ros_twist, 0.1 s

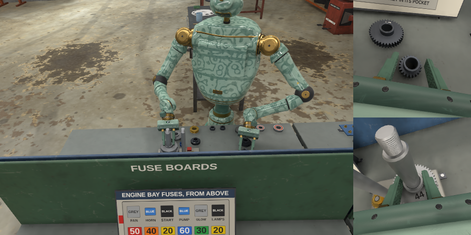R 568 -134 130, 75 34 -57, 39 -92 -3, 39. L 371 234 30, 81 7 -58, 10 -99 2, 52. Base. Camera 1419 330 1018, -72 -35 -60, -40 92 -5

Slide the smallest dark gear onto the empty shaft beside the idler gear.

right_twist: {linear: {x: 0.000, y: 0.000, z: -0.007}, angular: {x: 0.00, y: 0.00, z: 0.00}}
right_gripper: {position: 0.028}
left_twist: {linear: {x: 0.000, y: 0.000, z: 0.000}, angular: {x: 0.00, y: 0.00, z: 0.00}}
left_gripper: {position: 0.052}
cmd_vel: {linear: {x: 0.000, y: 0.000}, angular: {z: 0.00}}
